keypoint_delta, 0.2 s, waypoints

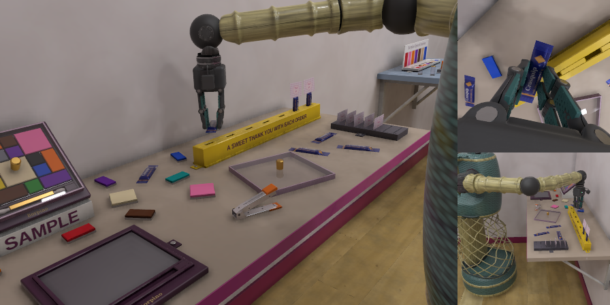R -59 290 1033, 0 100 1, 100 0 -8, 26. Base. Camera 388, -2 35 94, 100 5 0

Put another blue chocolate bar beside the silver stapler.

R523497469506500487497500508 B500500500
